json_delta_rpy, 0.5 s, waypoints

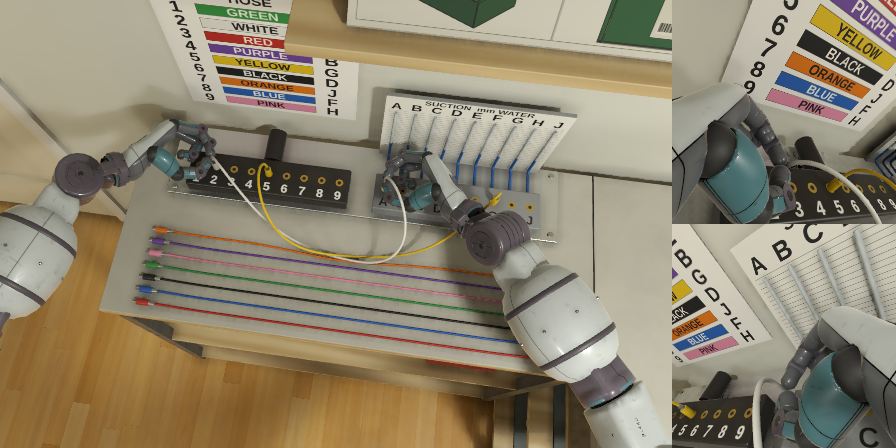R 949 -18 74, -1 88 -47, 100 1 0, 0, tips 23 47 133, 27 70 135, 9 54 91. L 943 321 74, 1 -87 -49, -100 -2 1, 0, tips 24 -48 133, 28 -68 135, 9 -54 86. Base. Camera 478 -9 1094, 34 6 -94, 16 -99 -1

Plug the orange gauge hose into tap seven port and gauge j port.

{"right": {"position": {"x": -0.1, "y": 0.6, "z": -0.7}, "rotation": {"roll": -0.8, "pitch": 0.4, "yaw": -0.2}, "grip": 0.03, "thumb": {"thumb_x": 0.5, "thumb_y": -4.8, "thumb_z": 0.1}, "index": {"index_x": -0.4, "index_y": 3.7, "index_z": 0.1}, "middle": {"middle_x": 0.0, "middle_y": 0.1, "middle_z": 1.5}}, "left": {"position": {"x": 0.0, "y": 0.7, "z": -0.4}, "rotation": {"roll": 0.1, "pitch": -0.1, "yaw": 0.0}, "grip": 0.03, "thumb": {"thumb_x": 0.8, "thumb_y": 7.0, "thumb_z": -0.4}, "index": {"index_x": -1.0, "index_y": -7.2, "index_z": 0.8}, "middle": {"middle_x": -0.6, "middle_y": -0.7, "middle_z": 7.2}}, "base": {"forward": -0.3, "left": -0.1, "turn_left": 0.0}}
